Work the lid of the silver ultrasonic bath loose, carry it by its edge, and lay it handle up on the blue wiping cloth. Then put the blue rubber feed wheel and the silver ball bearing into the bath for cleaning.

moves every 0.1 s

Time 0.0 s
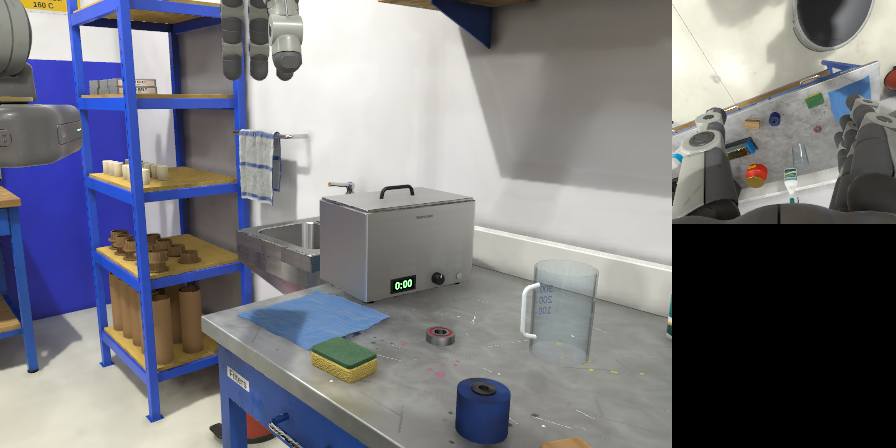C513 R484490397500600500474500597153t500408676i530590678m500590678r470590678e401385438

Rt500501500i500499500m500499500r500499500
R500501503t500509500i500491500m500491500r500491500
R501503508501502499500t500512500i500488500m500488500r500488500
R503507518501504498500t500511499i500489499m500489499r500489499
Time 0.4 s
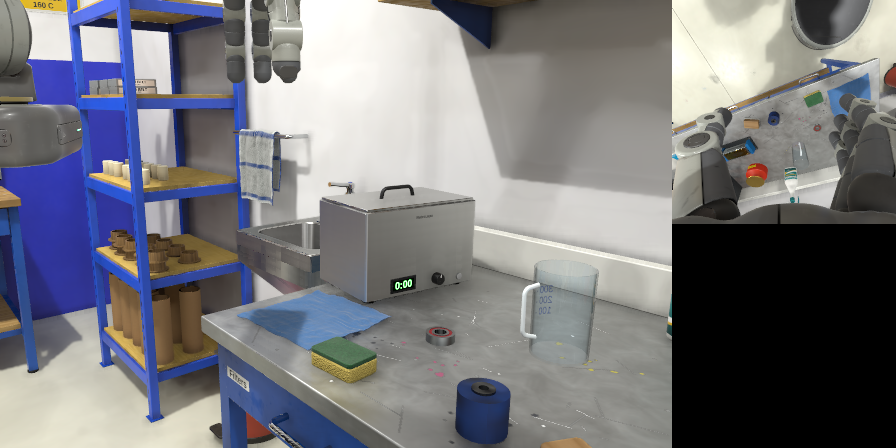C513 R484491399501600501476499597139t500417677i530580679m500580679r470580679e401385438

R504511529502505497500t500508499i500490499m500490499r500490499
R505516538503507496500t500507500i500489500m500489500r500489500
R506519543503509495500t500506500i500488500m500488500r500488500
R506520546504511495500t500507500i500488500m500488500r500488500
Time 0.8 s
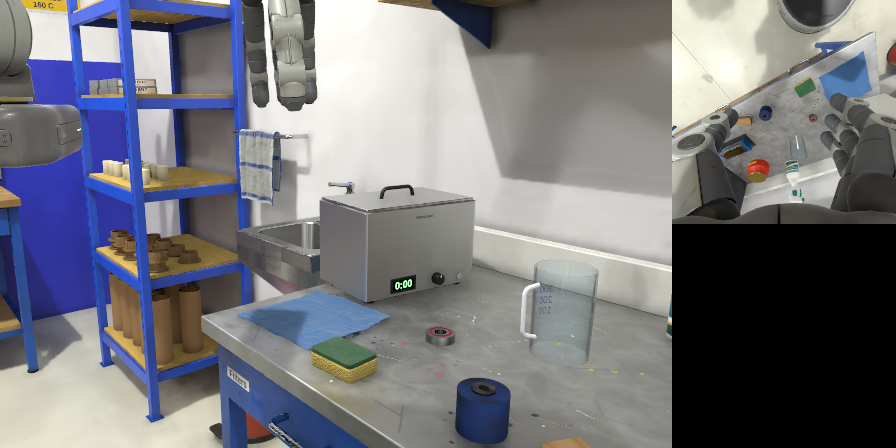C513 R487498416508600504488497599118t500425676i530566678m500566678r470566678e399383442

R506521547505512495500t500507500i500488500m500488500r500488500
R506521547506513494500t500508499i500488500m500488500r500488500
R506521546507514493500t500509499i500488500m500488500r500488500
R505521546508515493500t500510499i500488500m500488500r500488500
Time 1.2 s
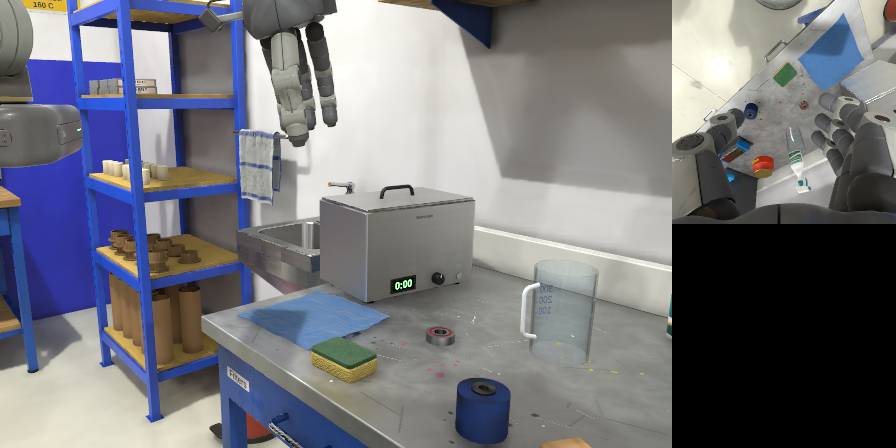C513 R490508437518598511508488599095t500434676i530552678m500552678r470552678e399383446

R505522546509515493500t500510500i500495500m500495500r500495500
R506522546511516493500t500511500i500495500m500495500r500495500
R506522546512517493500t500511500
R506521545512516493500t500511500
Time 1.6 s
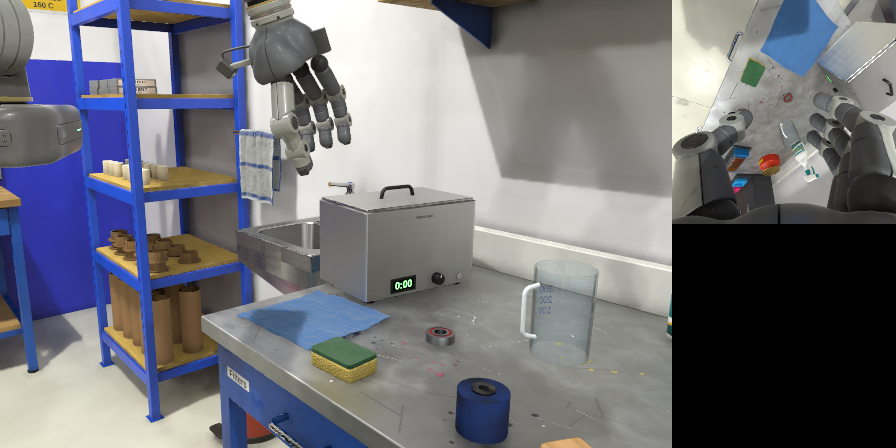C513 R492516456529594518528473592079t500445676i530547678m500547678r470547678e401383447

R506521544512516493500t500502500i500497500m500497500r500497500
R505519538511514495500t500502500i500499500m500499500r500499500
R504515529508510496500t500504500i500498500m500498500r500498500
R504511524507508497500t500511499i500495499m500495499r500495499
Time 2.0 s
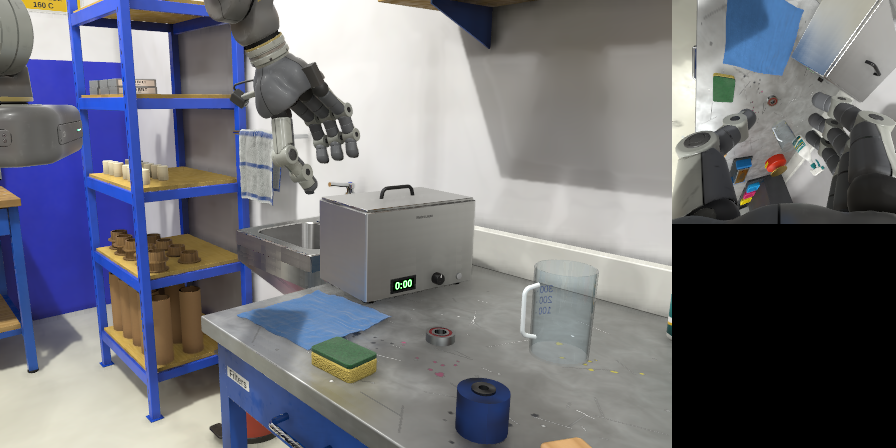C513 R495525474541588525545457578071t500450676i530544678m500544678r470544678e407386444

R503511522507507497500t500501500i500500499m500500499r500500499
R503513524507507497500t500501500i500502500m500502500r500502500
R505513527508508497500e527529446
R506513530509508497500e531534454
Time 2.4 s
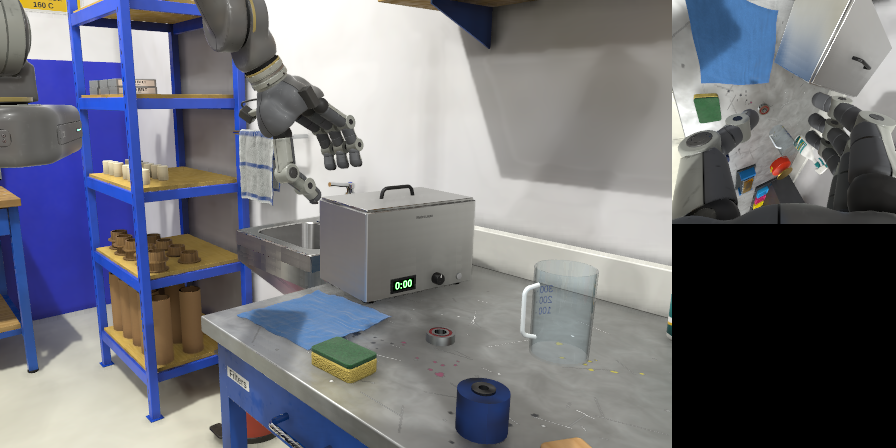C513 R497531485548583529552447567069t500453676i530545678m500545678r470545678e417394427

R506515536510508497500t500499500e537538465
R506519542510509497500e545541481
R506522546510509497500e549544493
R506523548510508497500e550550498
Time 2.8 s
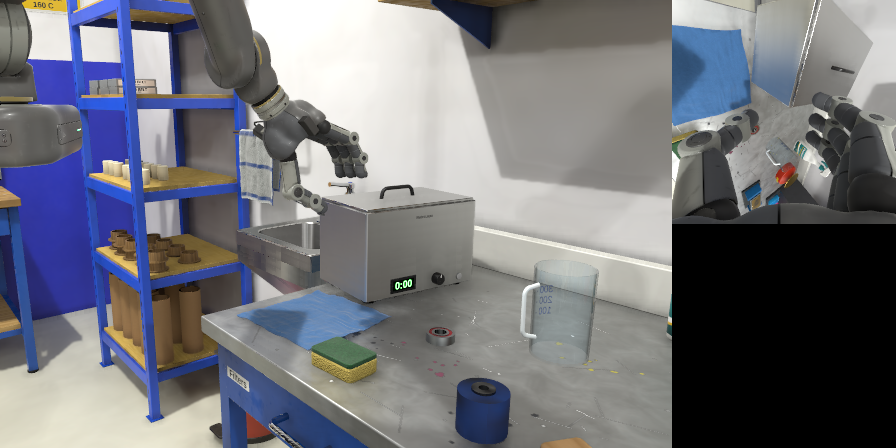C513 R499540504555576534558436550069t500453676i530545678m500545678r470545678e435411418

R506522545509507497500
R505520539508506498500
R503516530506504499500
R502511520504502499500
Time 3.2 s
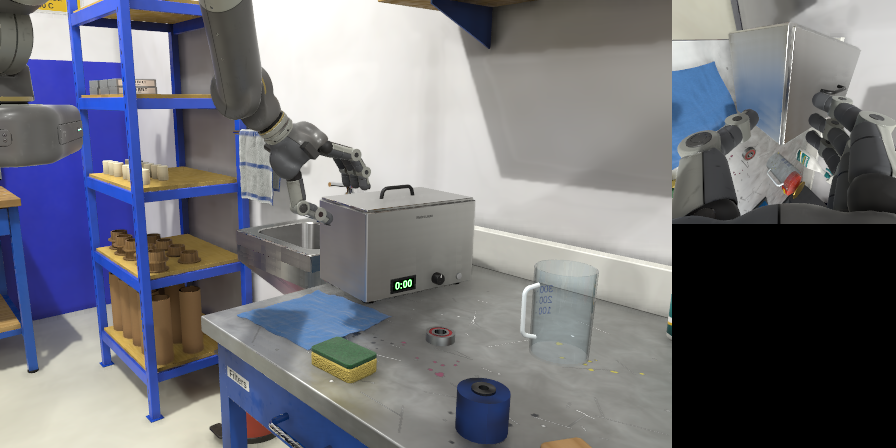C513 R502547519560571537560430538069t500453676i530545678m500545678r470545678e452430421

R501506511502501499500
hold
R499501500500500500500
R499500500
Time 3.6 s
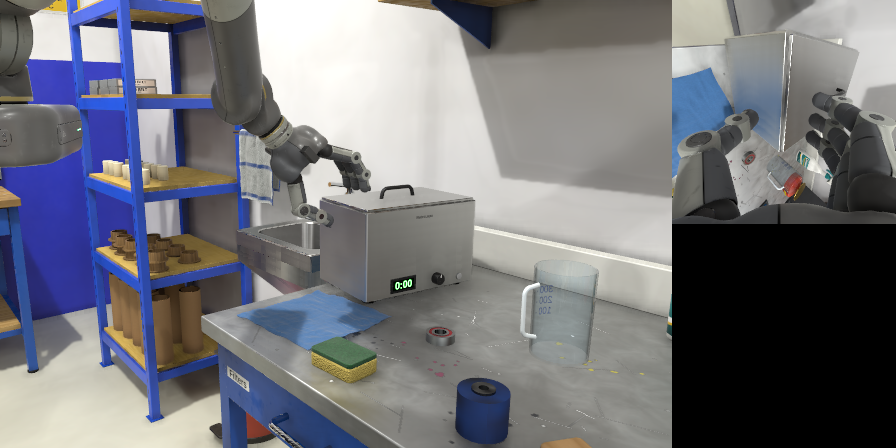C513 R502548521560571537560429537069t500453676i530545678m500545678r470545678e454433422

R500500500
R501501502e502505499
R503504505
R506507509500501500500
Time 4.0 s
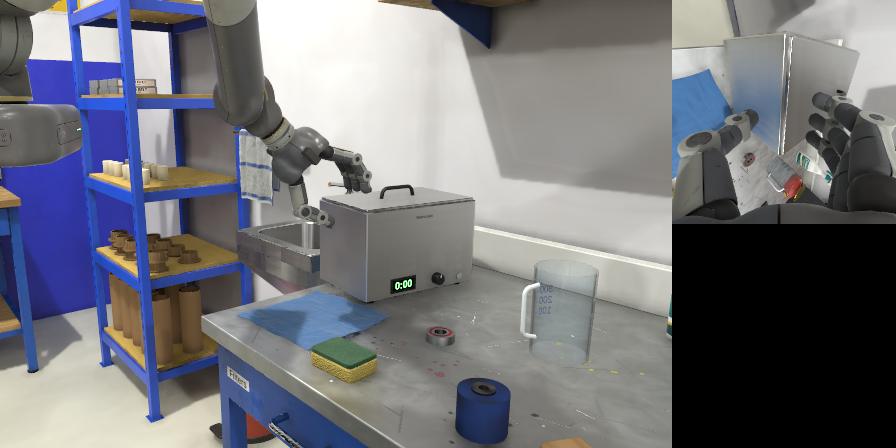C513 R503549523560571537560429537069t500453676i530545678m500545678r470545678e455435423

R508511513
R507513512500501500500
R504511507
R501509503
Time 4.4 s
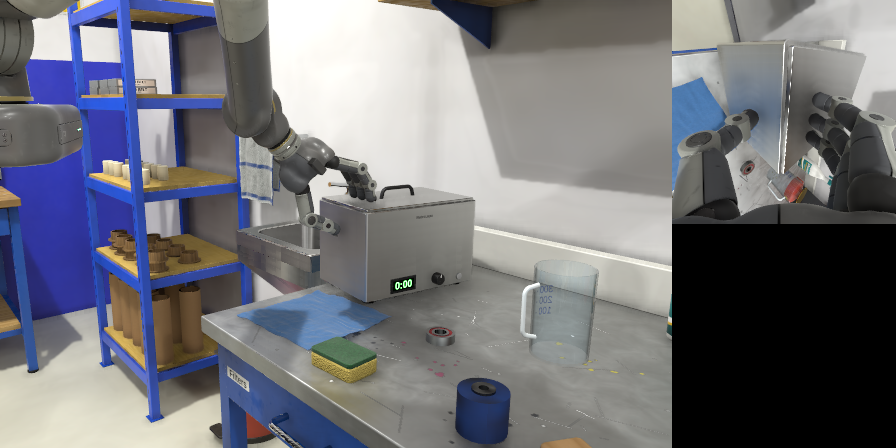C513 R505554527561571536561429536069t500453676i530545678m500545678r470545678e459440427

R500508500
R500506499
R500505499
Ri500498500m500498500r500498500
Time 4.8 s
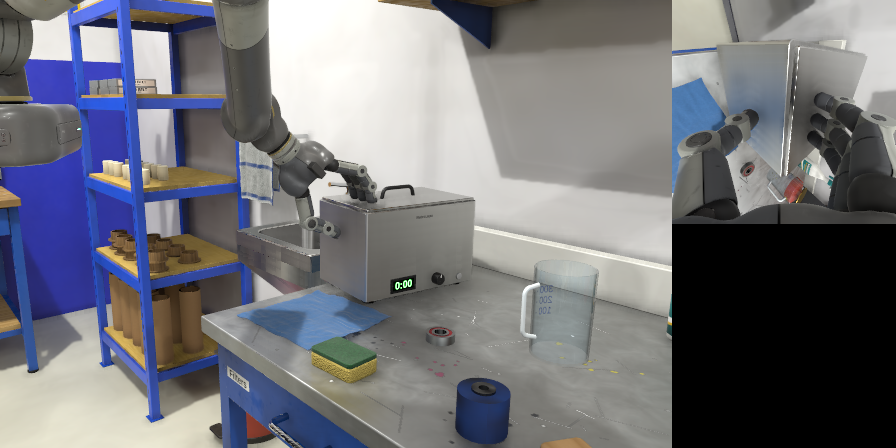C513 R505555527561570537560428536072t500453676i530548678m500548678r470548678e460442427

Ri500497500m500497500r500497500
hold
R498503498i500496500m500496500r500496500
R493501496i500495501m500495501e498499496
R487500492r500495501e496497493
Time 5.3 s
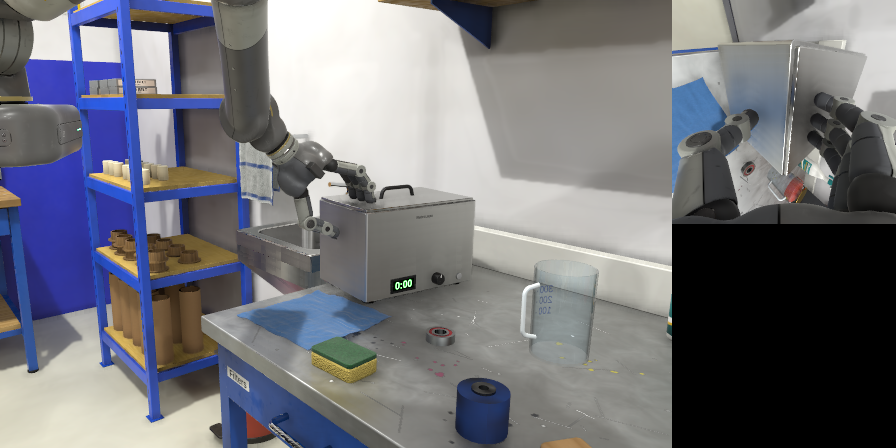C513 R505555527562570537560428536072t500453676i530548678m500548678r470547678e460442426

R480501487e495498490
R479501487i500495500m500495500r500495500e496500490
R483502490e497499493
R491501495i500496499
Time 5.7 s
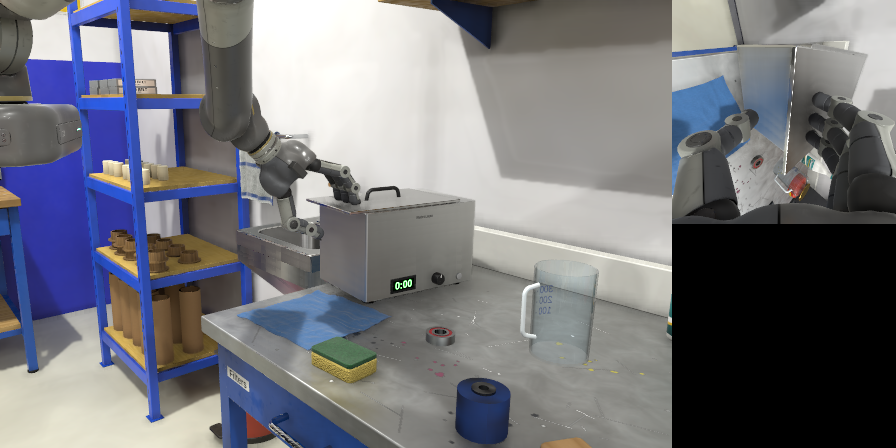C513 R496555522561570537560429536069t500453676i530545679m500545679r470545678e458442422

R499498500
R504496502m500497499
R505495503
R504494503500500500500t500505500i500494500
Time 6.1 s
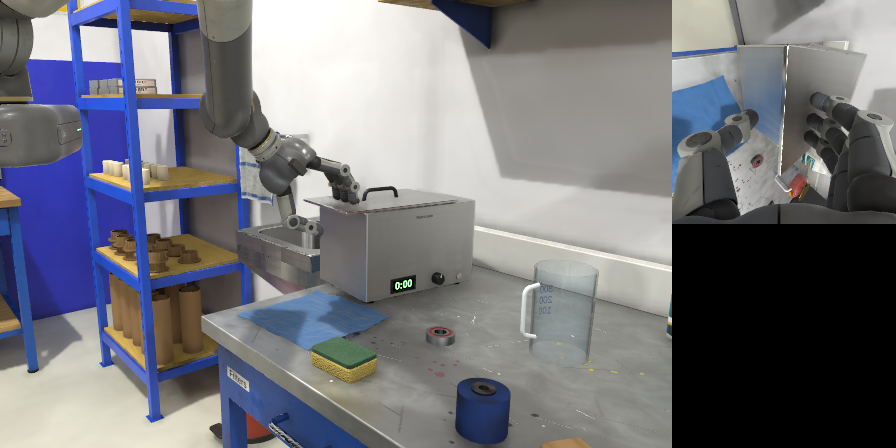C513 R497554522561571536561429536066t500453676i530542678m500542678r470542678e457439423

R503495502501500498500i500495500m500501500r500501500
R502497501502500497500i500495500
R502498501502500497500t500505500i500495500
R502498501501500497500t500505500i500495500
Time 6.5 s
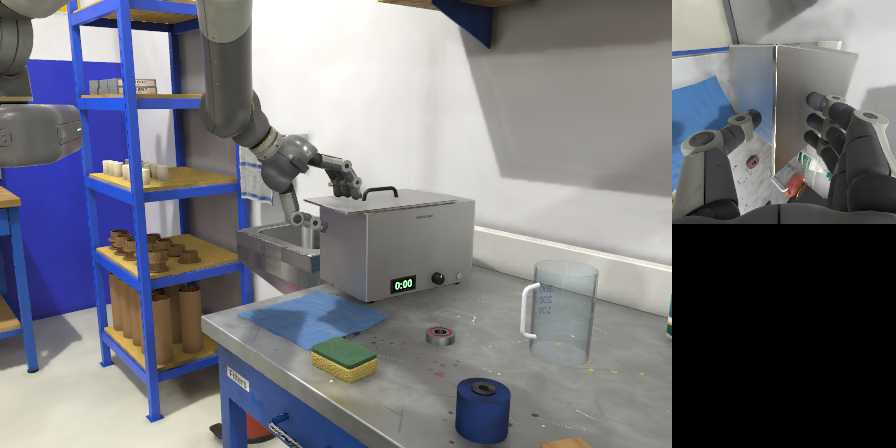C513 R498552523563568538559427535062t500457676i530537678m500542678r470543678e458440422

R502499501501500498500t500505500i500495500
R501499501502500498500t500505500i500495500
R501499501502500498500t500505500i500495500
R501499501501500498500t500505500i500495500
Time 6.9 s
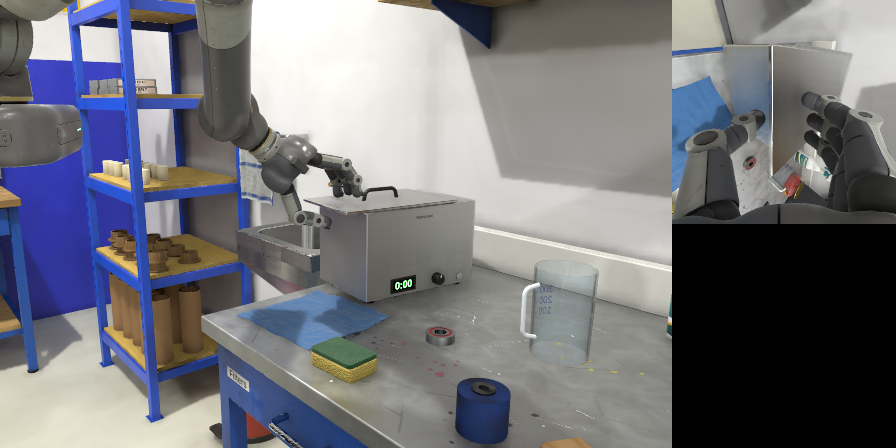C513 R499551523565565539556424533057t500463676i530530678m500542678r470543678e458443420

R501499501t500505500i500495500
R501499501501500499500t500505500i500495500
R501499500501500498500t500505500i500495500
R500499500t500505500i500495500e501506496
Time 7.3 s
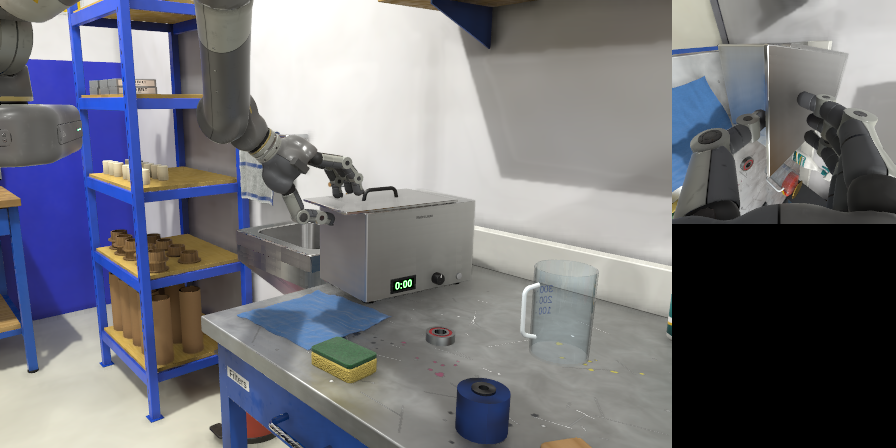C513 R500550524567563540554422532052t500467676i530525678m500542678r470543678e458444420

Rt500505500i500495500e500505497
R501499500t500505500i500495500
R501499500501500499500t500505500i500495500
Rt500505500i500495500
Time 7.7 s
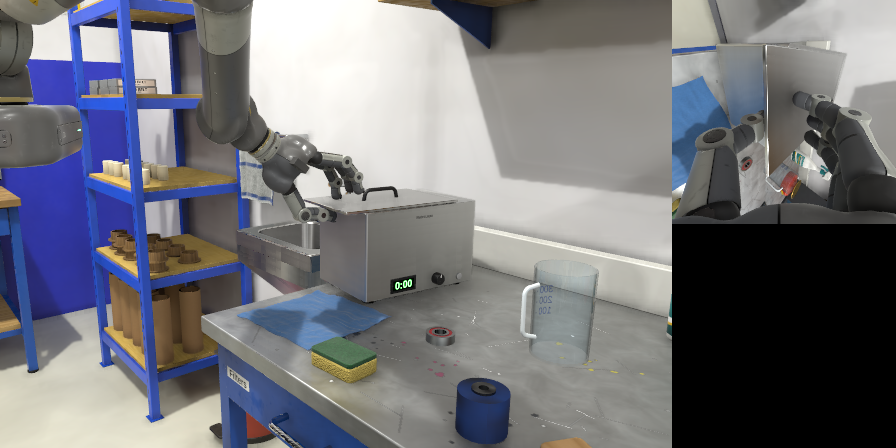C513 R500550524567562540553422532046t500473676i530520678m500542678r470543678e458446419

Rt500499500i500495500
Ri500495500
R500500500t500504499i500499499m500498500r500498500
Rt500513496i500496498m500494499r500494499
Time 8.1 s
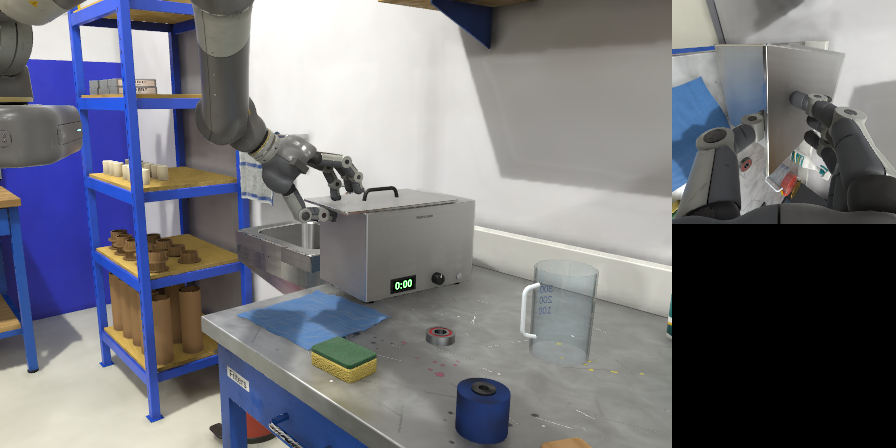C513 R500550524568561540553421531044t500474676i530516678m500542678r470542678e458446418

Rt500514496i500496498r500493499
Rt500512496i500493498m500494499r500494499
Rt500510497i500489497m500495500r500495500
Rt500510497i500487496m500496500r500496500
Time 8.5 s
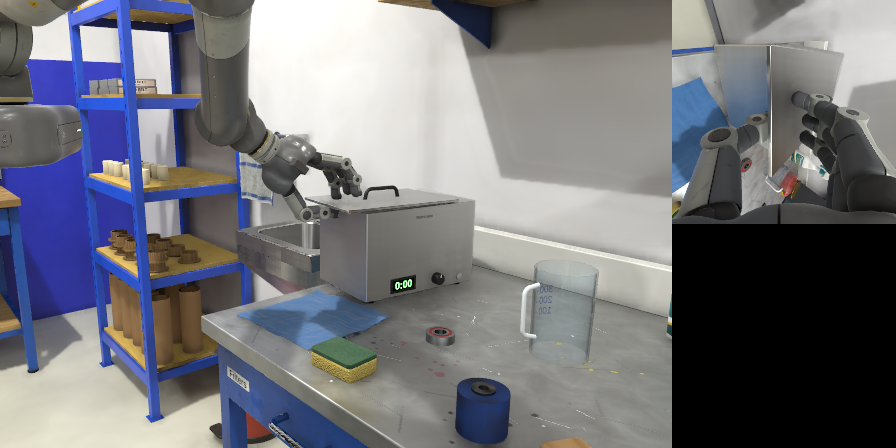C513 R500550524568561541553421531032t500481674i530518678m500535677r470536677e458447418

Rt500504499i500493498m500499500r500499500
Rt500499500i500499500m500503500r500502500
Rt500497500i500501500m500505500r500505500
Rt500497500i500502500
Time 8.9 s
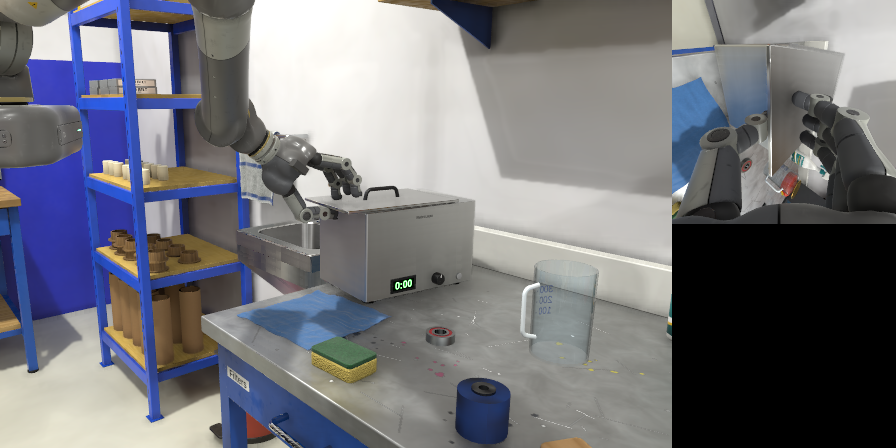C513 R500550524568561541553421531036t500478675i530519679m500537677r470537677e458447418

Rm500501500r500501500
Rm500497500r500497500
Rm500494500r500494500
Rm500493500r500493500
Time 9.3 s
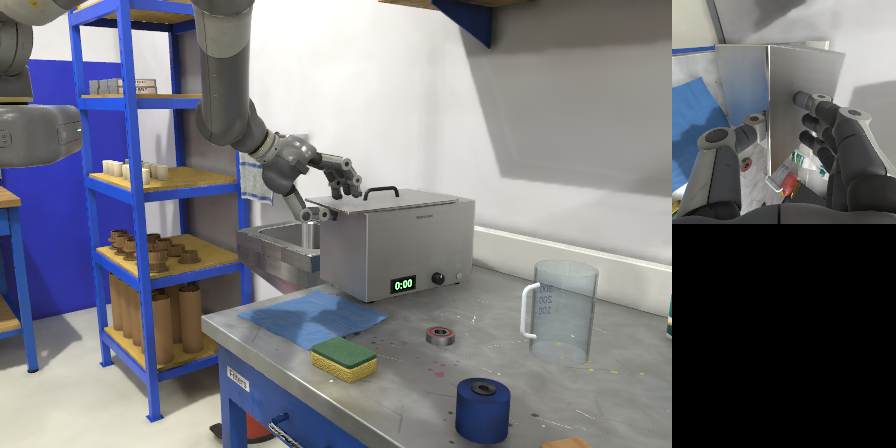C513 R500550524568561540553421531036t500477675i530520679m500535677r470535677e458447418

Rt500498501i500494499m500498501r500498501
Rm500497501r500497501
Rt500498501i500494500m500497501r500496501
Ri500499500m500496500
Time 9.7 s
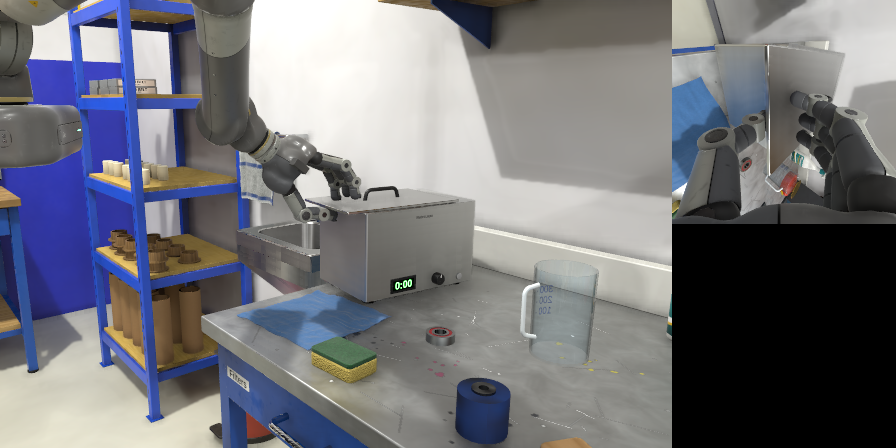C513 R500550524568561540553421531033t500475676i530516678m500531678r470531678e458446418

Rm500495500r500495500
Ri500501499m500495500r500494500
Rm500495500r500494500
Rm500495500r500495500
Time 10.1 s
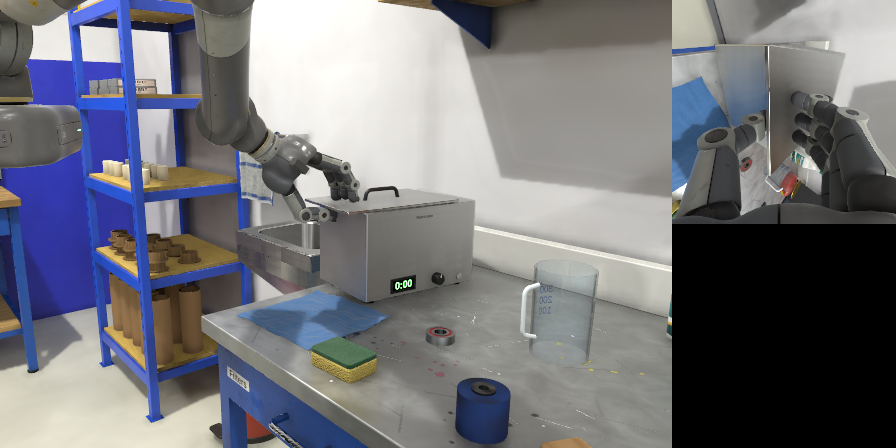C513 R500550524568562540553421531028t500474676i530517678m500525678r470524678e458446418

Rm500495500r500494500
Rm500495500r500494500
Rm500495500r500494500
Rm500495500r500494500
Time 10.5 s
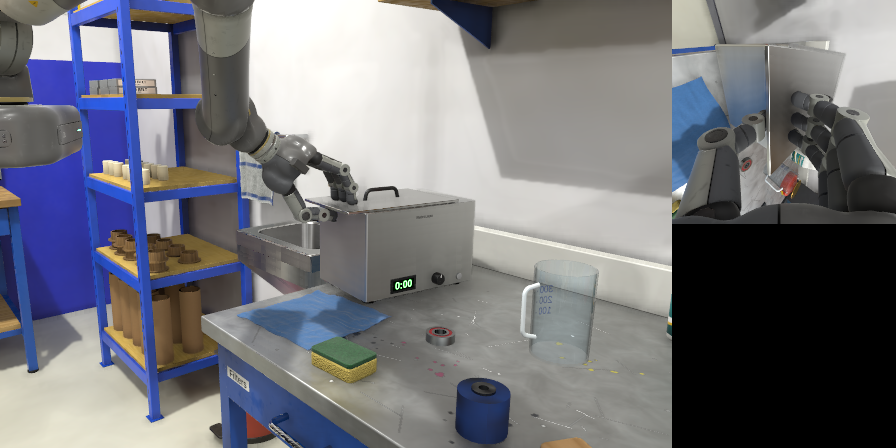C513 R500550524568562540553421531022t500474676i530517678m500520678r470518678e458446418

Rm500495500r500494500
Rm500495500r500499499
Rm500495500r500500499
Rt500504499i500499500m500498500r500495499
Rt500506499i500498500m500498499r500494499
Rt500505498i500498499
Rm500497498
Rt500505498i500498499r500494498
hold
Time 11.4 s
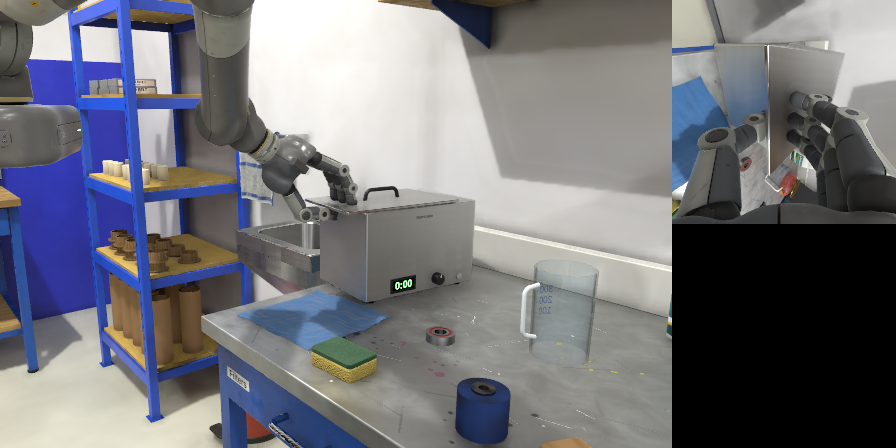C513 R500550524568561540552421531016t500476675i530515677m500515678r470515679e458447418

Rt500506499i500498500m500496499r500493498
hold
Rt500507498i500497499r500492497
Re500506495
Rt500508497m500495498r500491497e500515489
Re499520486
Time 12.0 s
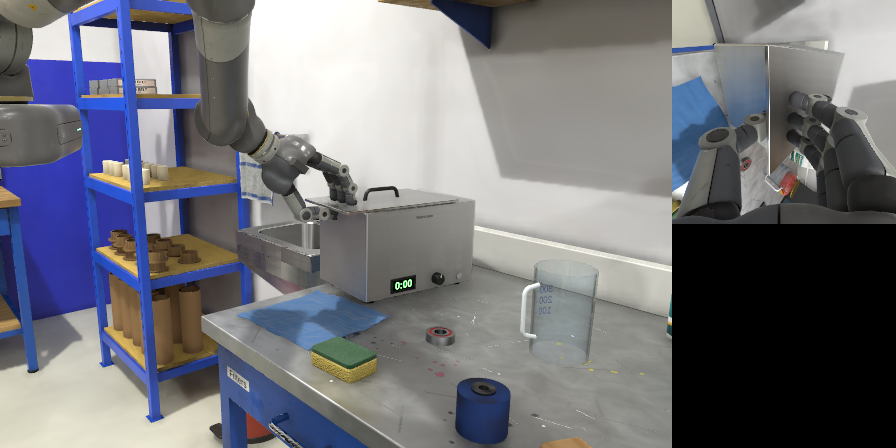C513 R500550524568561540552421531015t500477675i530515677m500515678r470515679e459450416

Rt500509497i500496499m500494498e498522485
Rt500510496m500493497r500490496e498522487
Re498521488
R500499500t500511496i500495498r500489496e497518489
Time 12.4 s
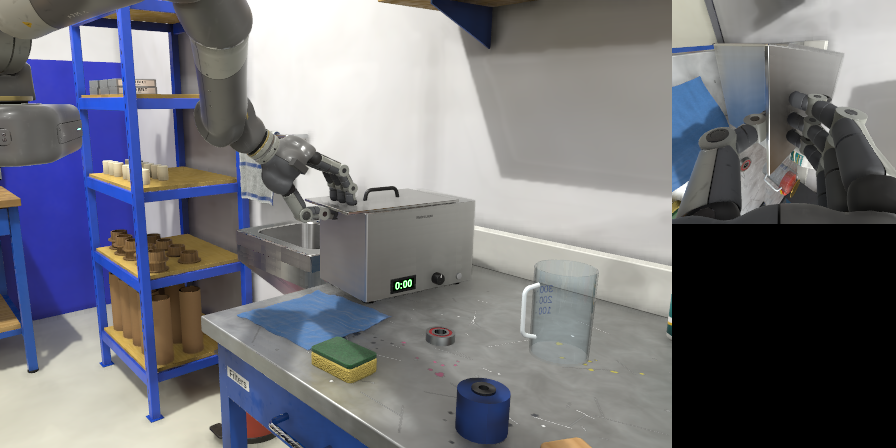C513 R500550524568561540552420531014t500478675i530515677m500515678r470515679e458461409

R501495500e497505494
R501490501t500512496i500494498m500492497r500489496e498490500
R501485501t500513496i500494498m500492497r500488496e497483501
R501482501e497480502
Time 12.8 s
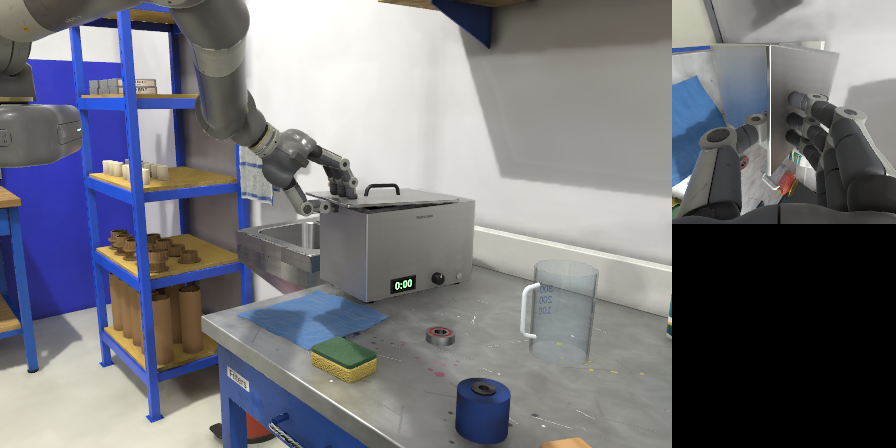C513 R500547524568561541552420531011t500480674i530514677m500514677r470514678e456460407

R501476501499500502500t500513495i500493497m500491497r500488495e495475502
R502470501t500513495i500492497m500491497r500487495
R501461501t500513495m500491497
R501452500t500514495e482454500
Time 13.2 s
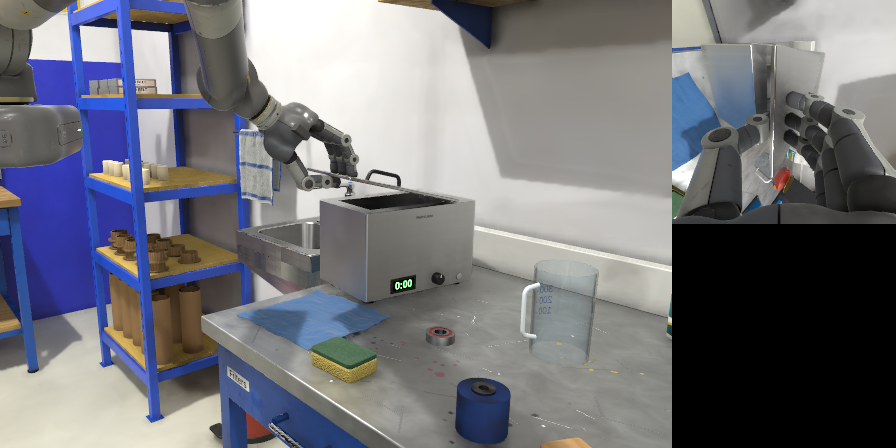C513 R501533524568562540553421532005t500482674i530510676m500510676r470510677e453446408

R500449500t500515494i500494498m500492497r500489496e479457498
R500449500i500493498e476456499
R500449500t500513495i500492497m500491497e472456500
R500449500500501500500i500491497r500490496e470458501
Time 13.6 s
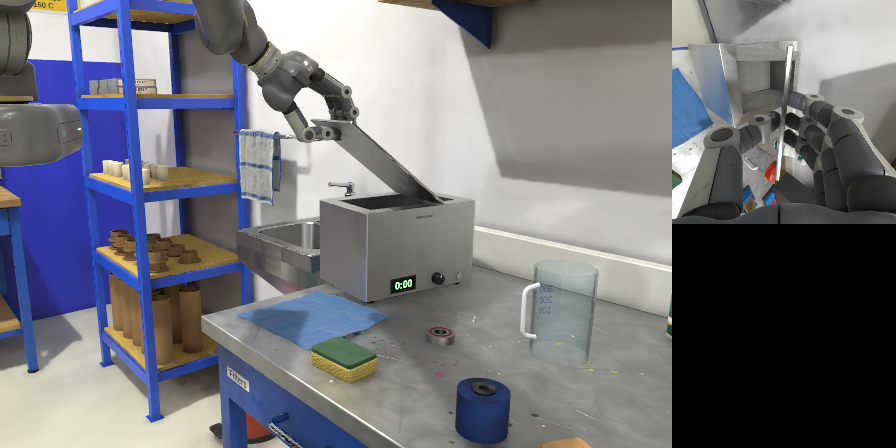C513 R501510524567562540554422532001t500485673i530511677m500510677r470508677e442427407

R500451500500503502500i500490496m500490496r500490496e469460505
R499455499500505503500i500489496r500489496
R494464495500507504500
R488472490499509505500
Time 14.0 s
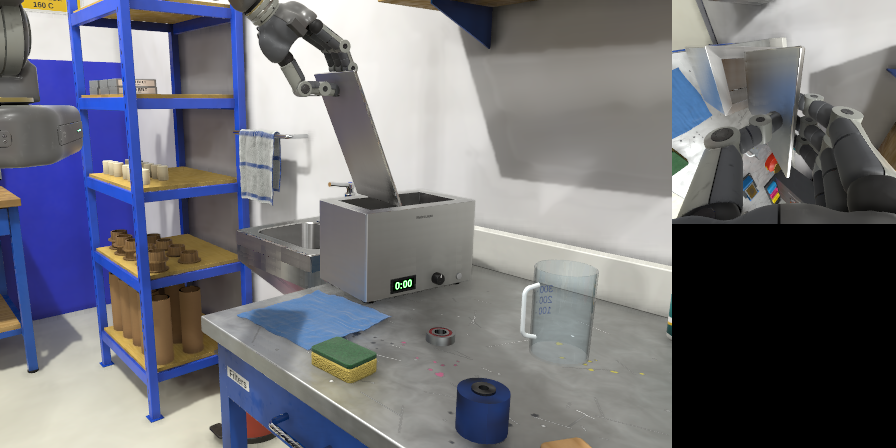C513 R500491523567566535559425528001t500486672i530511678m500510678r470509679e428410410

R481481483499512506500t500510497i500488495m500489495r500487494e471474506
R476490479499514506500e472477506
R475498477498516506500e472477511
R477503477498517506500
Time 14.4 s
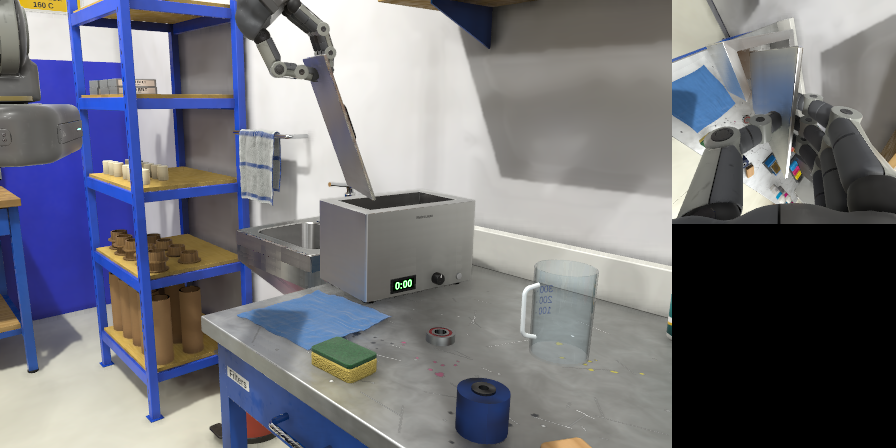C513 R491486516566572523570430518001t500486673i530510678m500510678r470508679e415399414

R480507479498518505500
R485510479498519505500
R491513480498519504500
R495517482497518502500
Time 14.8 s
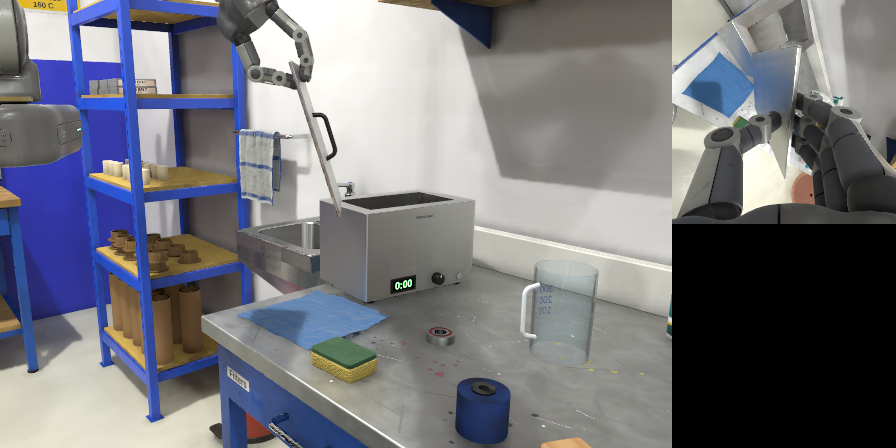C513 R483490505563578500578437497001t500486673i530510678m500510678r470508679e406390424

R499518485497517501500
R502517488498516501500e500491536
R505515490498514500500e514500524
R506515491498513499500t500510497i500488494e524506516
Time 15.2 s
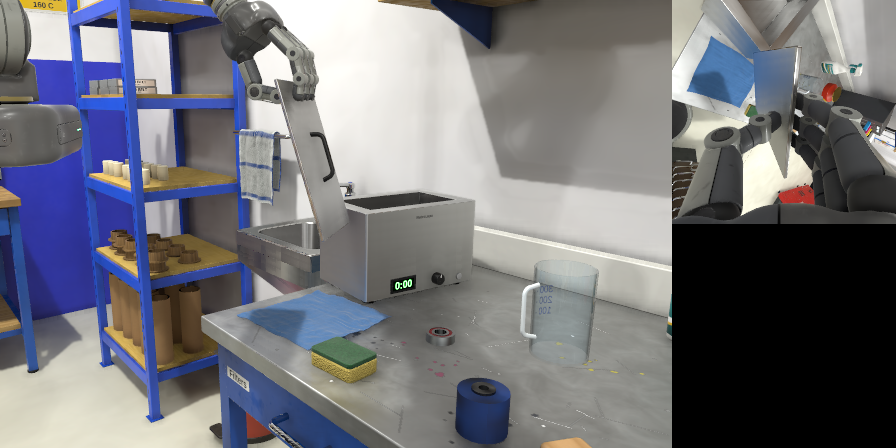C513 R483497500560578484576438482001t500485673i530510678m500509678r470508679e407386439

R506515492498513499500e531511512
R506518493497514498500e539517512
R506522493496516497500e542520517
R507525494496516496500e538520525
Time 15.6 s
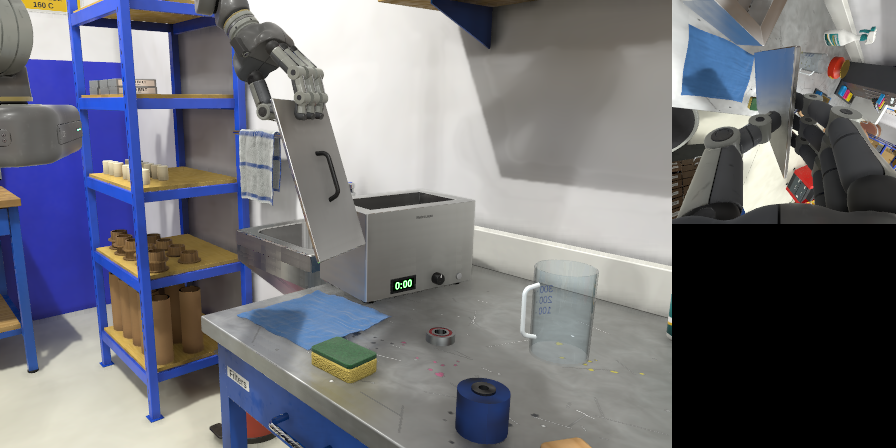C513 R486505496557576469569435468001t500485673i530510677m500509677r470508679e423393445

R506528495496516495500e534520530
R505532495496516494500e535524534
R505536496496516494500e535528537
R504538497496515493500e533532538
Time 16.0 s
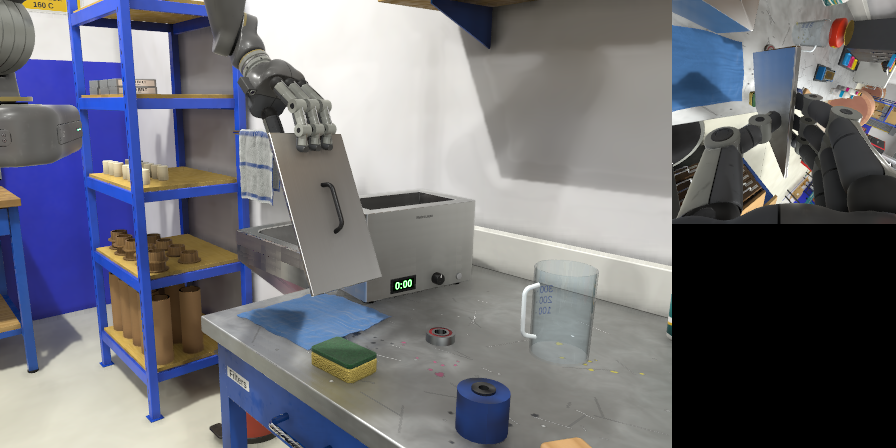C513 R489521493551569449553428455001t500485673i530510677m500509677r470508679e439404459

R502538499496514493500e529534537
R500531499497510494500e521529530
R500521500498506496500
R499511499499503498500
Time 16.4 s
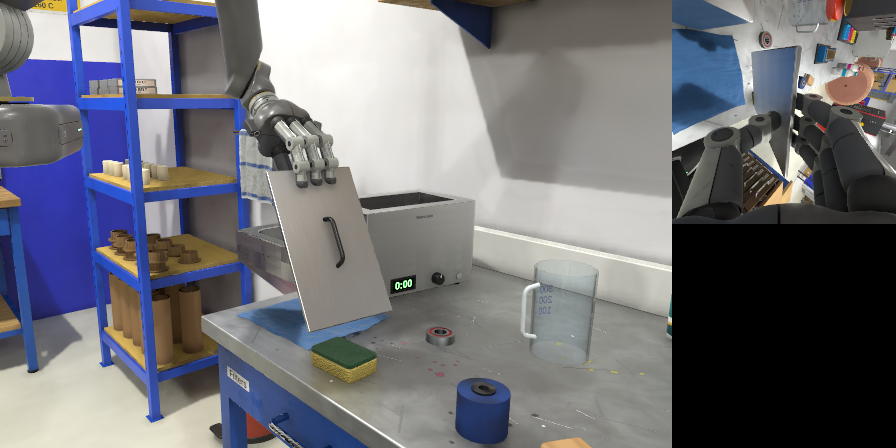C513 R490534492547563438539422451001t500485673i530510677m500509678r470508679e449416472

R499503500t500509498i500488493m500489495
hold
hold
R500500500499500499500
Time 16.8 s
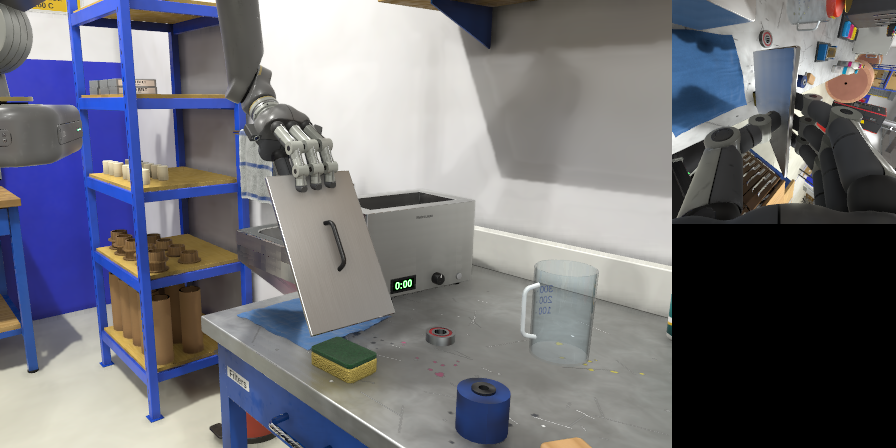C513 R489536492547562437538422451001t500485673i530509677m500509677r470508679e449417473

R500505500
R500511500
R500515502
R497518506
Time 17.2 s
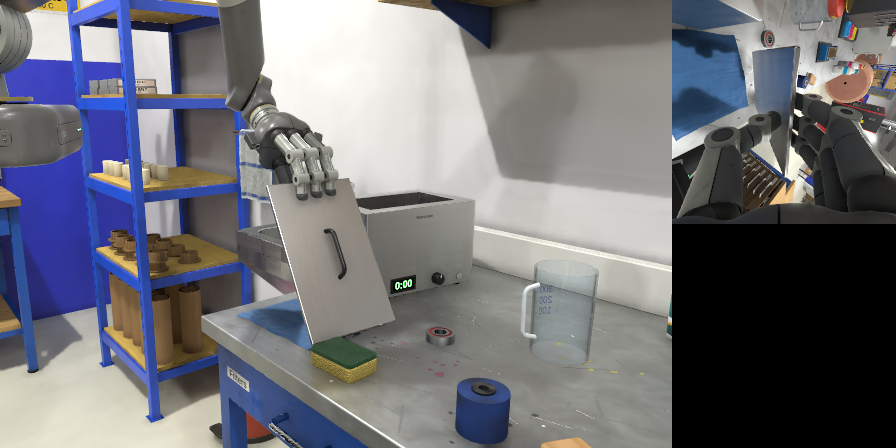C513 R490541492547561437537421451001t500485674i530509677m500509678r470508679e451420475

R490520514e508517515
R484521521
R481525526501500500500
R479530528
